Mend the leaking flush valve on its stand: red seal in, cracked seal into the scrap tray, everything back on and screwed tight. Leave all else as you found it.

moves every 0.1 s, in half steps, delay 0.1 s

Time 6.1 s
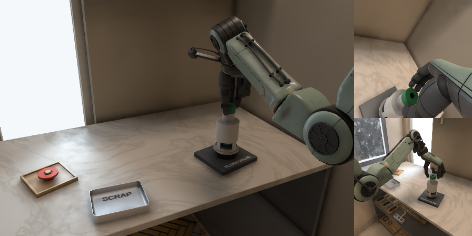C524 R539590476500600500544500590042t520526648i530587650m508587649r486549579e572563378

R500500500500440500500t500508500i500495500m500496500
R502500501500430500500t500501500
R500502500500430500500t501515496i499492498m500494498r500500498
R500502500501430503500t502528491i498485496m499487495r500500496
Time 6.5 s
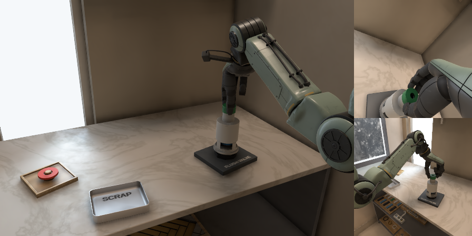C524 R539590476500600499502501600033t520530649i531582650m508582650r486549579e577564374

R500500500501430503500t503534487i498482494m499484493
R500500500501430503500r500500497
R500500500499430502500t502534488i498480494m500482494r500500497
R500500500500430500500r500500497
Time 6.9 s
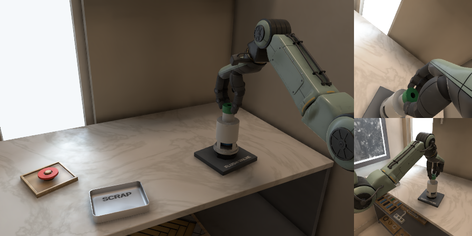C524 R539590476500600500450500587029t520532648i531581650m507581649r486549575e582565375

R500500500500436500500r500501497
R500500500499460502500r500501497
hold
Ri497482494r500501497
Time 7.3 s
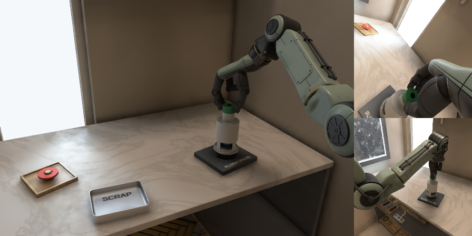C524 R539590476499600500421499562029t520532648i531580650m508580650r486550571e583563382

hold
Rt502526492i498486496m500487495
R500500500500504500500t501509498i500495499m500495499r500500501
R500500500500506500500t500499500i501500500m500500501r500499502
